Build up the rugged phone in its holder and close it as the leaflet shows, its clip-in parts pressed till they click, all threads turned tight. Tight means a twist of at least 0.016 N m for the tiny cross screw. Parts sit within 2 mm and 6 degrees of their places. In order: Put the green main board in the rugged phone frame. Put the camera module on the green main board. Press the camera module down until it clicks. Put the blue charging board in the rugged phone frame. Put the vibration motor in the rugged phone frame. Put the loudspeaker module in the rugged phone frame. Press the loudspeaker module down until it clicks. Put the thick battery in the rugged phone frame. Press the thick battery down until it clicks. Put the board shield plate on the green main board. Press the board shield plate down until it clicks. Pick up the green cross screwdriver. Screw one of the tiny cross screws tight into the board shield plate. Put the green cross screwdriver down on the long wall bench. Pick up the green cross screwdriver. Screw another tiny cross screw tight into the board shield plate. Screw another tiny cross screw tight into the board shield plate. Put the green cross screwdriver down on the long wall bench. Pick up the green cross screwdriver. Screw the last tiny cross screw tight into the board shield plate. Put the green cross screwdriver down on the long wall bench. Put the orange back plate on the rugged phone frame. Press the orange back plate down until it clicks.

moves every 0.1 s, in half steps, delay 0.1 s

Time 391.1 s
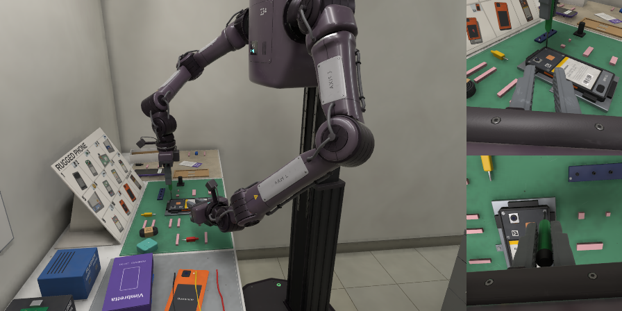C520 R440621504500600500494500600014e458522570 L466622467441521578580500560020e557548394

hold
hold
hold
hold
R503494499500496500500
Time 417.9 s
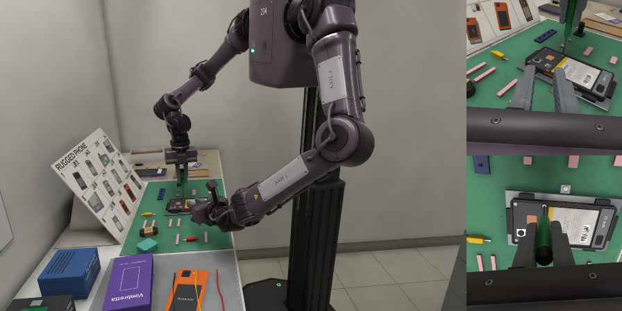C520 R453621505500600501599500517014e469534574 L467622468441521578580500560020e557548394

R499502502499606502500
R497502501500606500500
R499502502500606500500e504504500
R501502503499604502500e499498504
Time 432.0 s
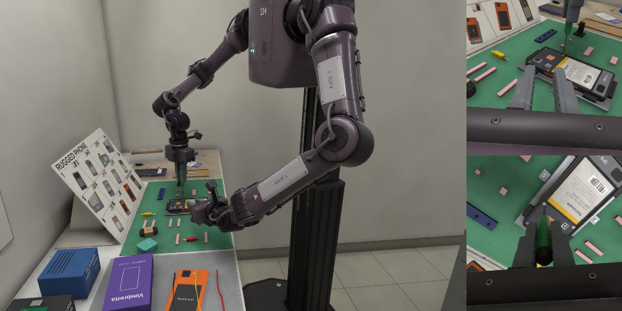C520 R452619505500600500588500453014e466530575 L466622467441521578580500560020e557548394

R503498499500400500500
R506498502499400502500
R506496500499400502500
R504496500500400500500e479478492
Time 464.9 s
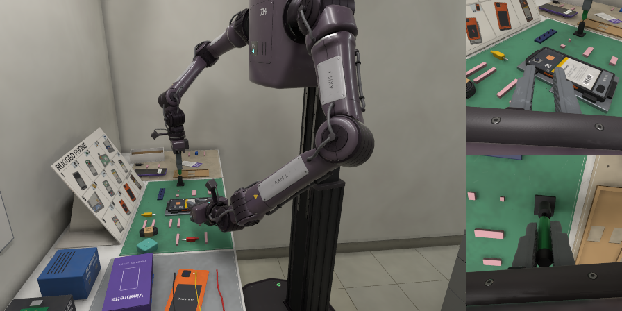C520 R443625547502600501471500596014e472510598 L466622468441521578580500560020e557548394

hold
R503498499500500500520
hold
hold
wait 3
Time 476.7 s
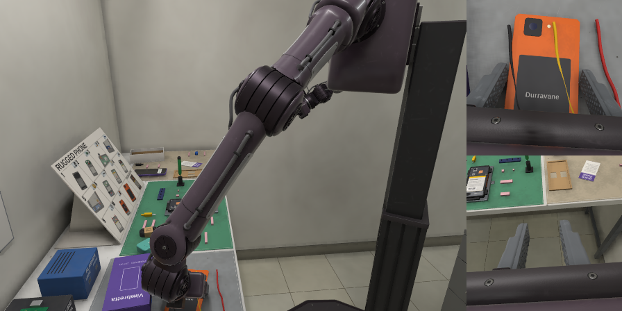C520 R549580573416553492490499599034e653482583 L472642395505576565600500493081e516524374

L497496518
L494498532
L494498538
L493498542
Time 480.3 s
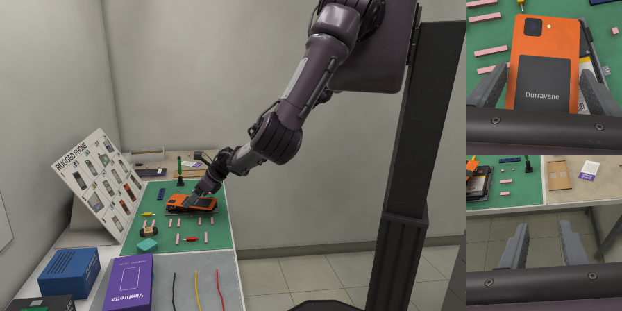C520 R549580573416553492490499599034e654482583 L461630489434575509514500599081e524550408

L496498539501466498500
L497502535499470497500
L500514522501480498500
L501526509500490500500
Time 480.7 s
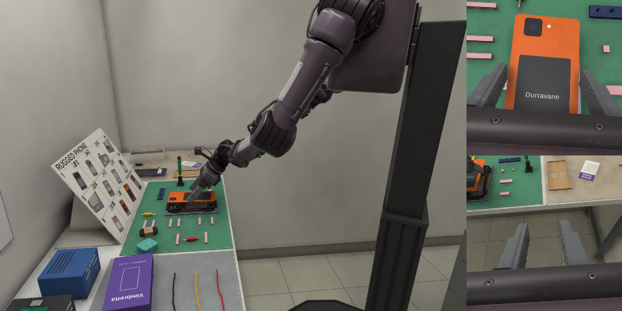C520 R549580573416553492490499599034e654482583 L460631497435576495491499600081e525552425

L500520500500496500500
hold
hold
hold
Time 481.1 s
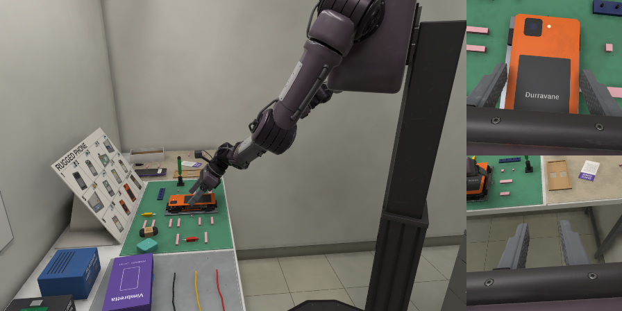C520 R549580573416553492490499599034e654482583 L460634498435576494490500599081e526552427

hold
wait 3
L500498496
hold
hold
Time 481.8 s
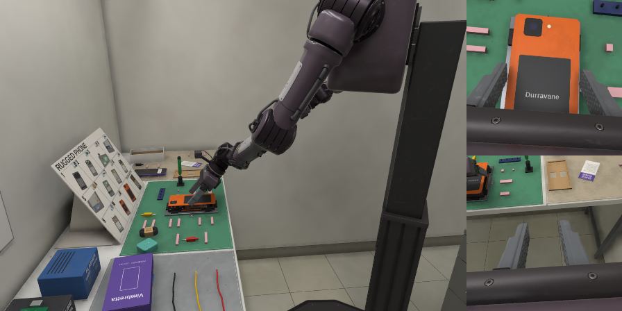C520 R549580573416553492490499599034e654482583 L460634498435576494490500599081e525552427

hold
L499504497
L498510495
L500512496
L501512498
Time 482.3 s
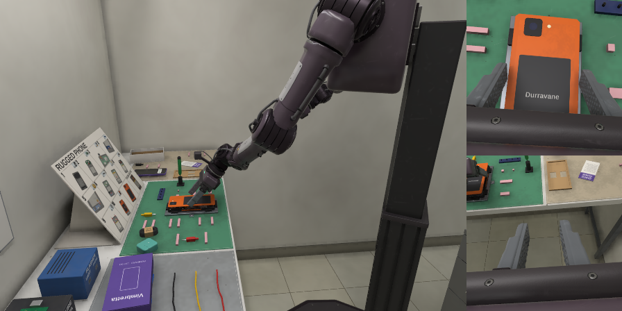C520 R549580573416553492490499599034e654482583 L460635497435576493490500599081e526552428

L501508498
hold
hold
L501496496
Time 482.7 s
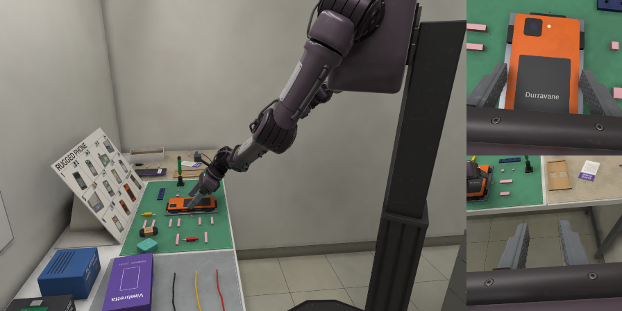C520 R549580573416553492490499599034e654482583 L459637497435576494490500599081e526552429

L501492496
L503492497
L505492498499498502500
hold
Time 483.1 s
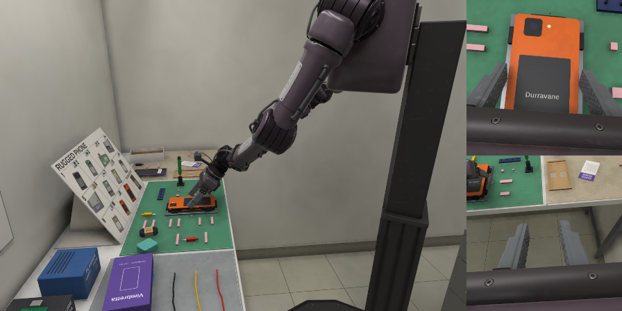C520 R549580573416553492490499599034e654482583 L460636497435575493489500599081e526552428

L502498501500500500500
L501504498
L501504498
L501504498
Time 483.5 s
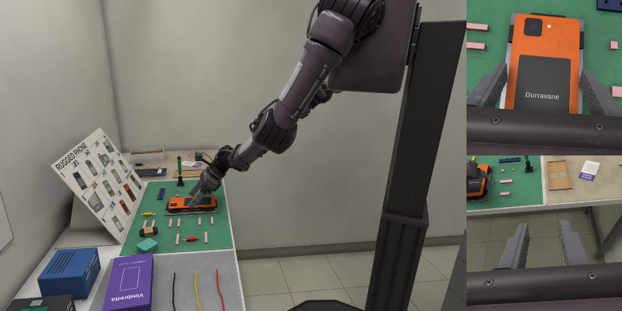C520 R549580573416553492490499599034e654482583 L460637497435576493489500599081e526552429

L501502498
L501500496
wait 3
L501496498
L499492497
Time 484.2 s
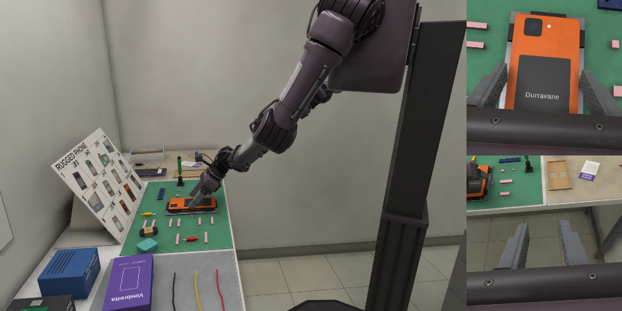C520 R549580573416553492490499599034e654482583 L460637497435576493489500599081e526552429

L497492497
L497494497
L499496497
L499498497
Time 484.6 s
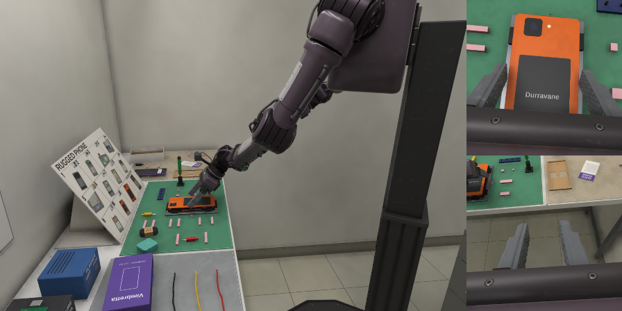C520 R549580573416553492490499599034e654482583 L459636497435576493489500599081e526552429

L501502498
L501504498
L501504498
L501502498
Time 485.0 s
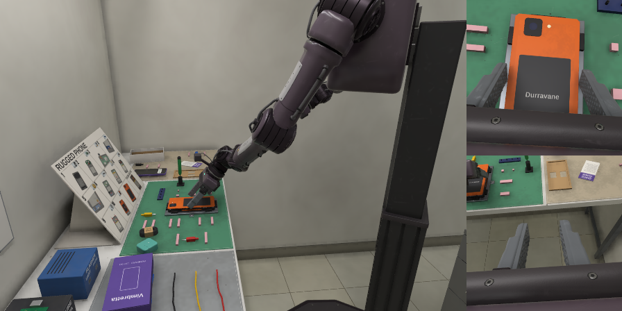C520 R549580573416553492490499599034e654482583 L459637497435576493489500599081e526552429

L501502496
hold
hold
hold
hold
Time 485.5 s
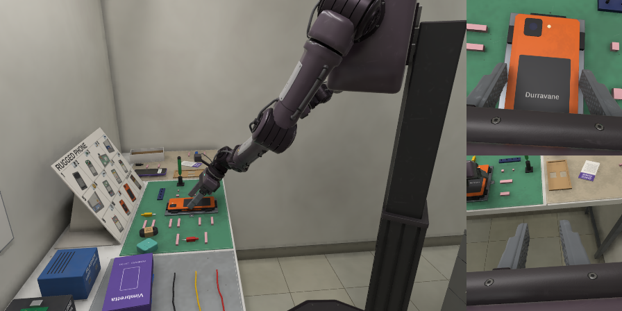C520 R549580573416553492490499599034e654482583 L459637497435575493489500599081e526552430

hold
hold
hold
L501500496501500498507
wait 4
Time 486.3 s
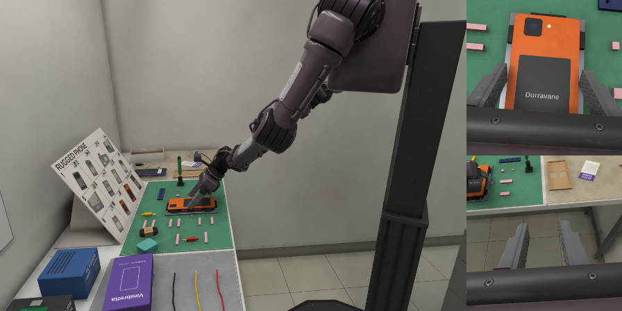C520 R549580573416553492490499599034e654482583 L460637497435576493489500599088e526552429

hold
L501494498
L501486498
L501486498502500501462
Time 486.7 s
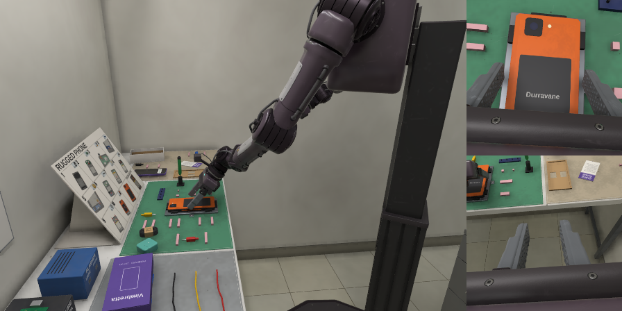C520 R549580573416553492490499599034e654482583 L459636497435576493489500599088e526552428

L501492498
hold
hold
hold
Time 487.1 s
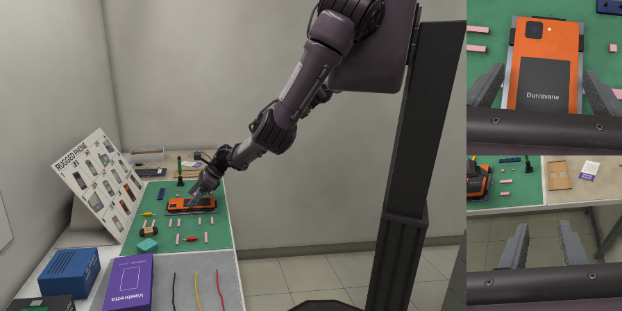C520 R549580573416553492490499599034e654482583 L459635497435576493489499599079e526552428

hold
hold
hold
L501500498
L501504498
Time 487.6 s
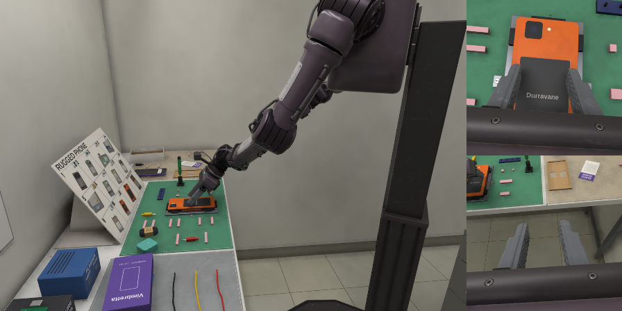C520 R549580573416553492490499599034e654482583 L459635497435576493489499599050e526552428

L501506498
L503508499
L503508497
L503510497
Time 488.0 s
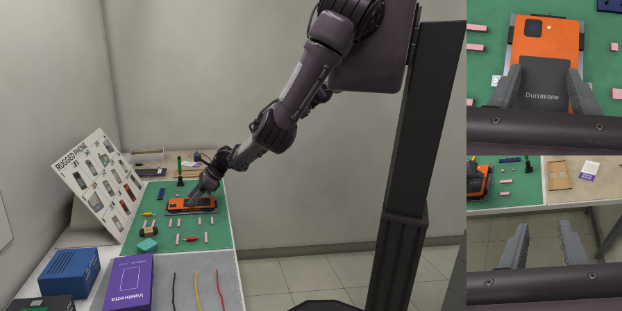C520 R549580573416553492490499599034e654482583 L459637497435576493489499599051e526552429

L503514497
L504516495
L504518495
L504518495499502497500
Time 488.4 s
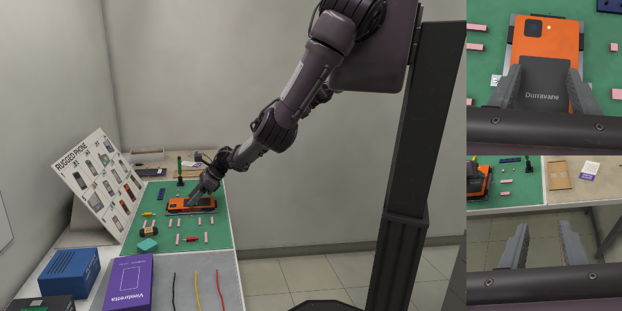C520 R550580573415553492490499599034e653482583 L459637497434575493489499599051e526552430

hold
hold
L506492496
L510466497501502496518
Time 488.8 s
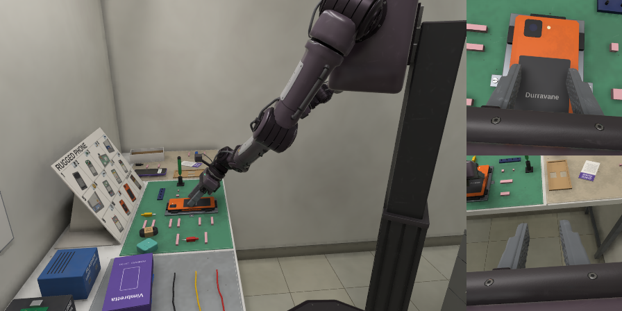C520 R550580573416553492490499599034e653483583 L459637497434575493489500599051e526552430

L518430498501500498500e491498462
L534410500500500500540e487494461
L545408500
L547416500500500500540
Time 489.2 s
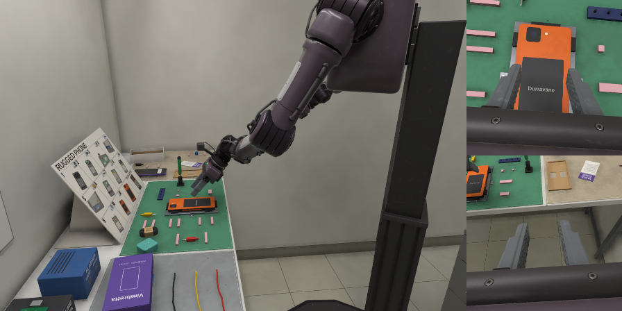C520 R549580573416553492490499599034e654482583 L465622498435576494490500599062e522551420

L538438501500498500531
L523458500
L511478498
hold
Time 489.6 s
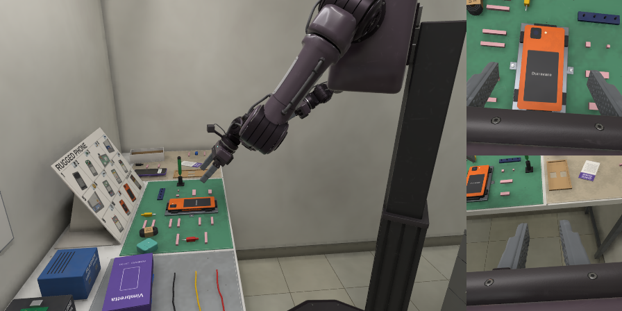C520 R549580573416553492490499599034e654482583 L472609498435576494489499599100e517547418

hold
hold
hold
hold
L500498500
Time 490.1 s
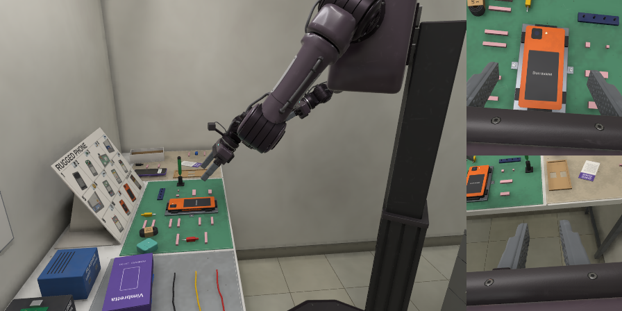C520 R549580573416553492490499599034e654482583 L472609498435576493489500599100e517547418

hold
hold
L501498498
hold
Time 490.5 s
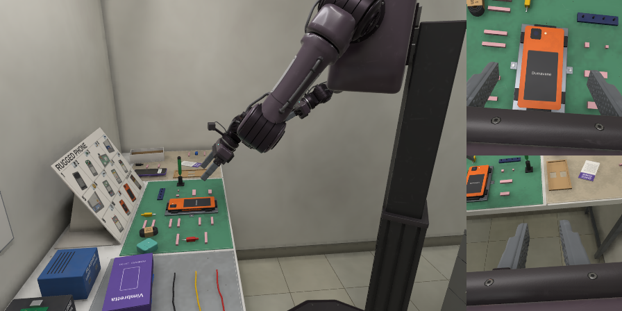C520 R549580573416553492490499599034e654482583 L472609499435576493489500599100e517547418

hold
hold
hold
hold
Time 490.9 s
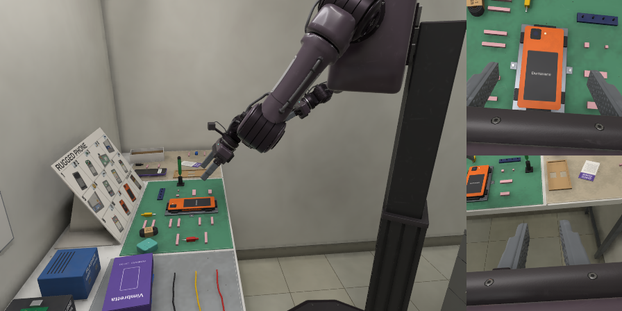C520 R549580573416553492490499599034e654482583 L472609499435576493489500599100e517547418

hold
hold
hold
hold
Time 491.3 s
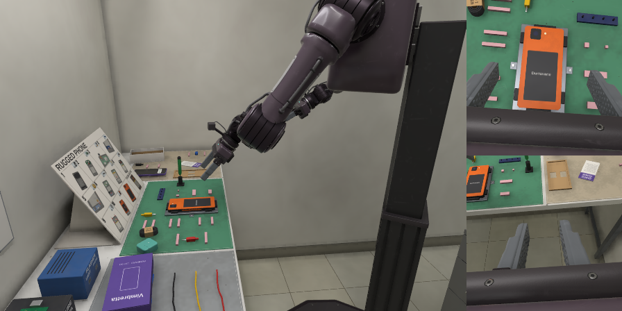C520 R549580573416553492490499599034e654482583 L472609499435576493489500599100e517547418

done
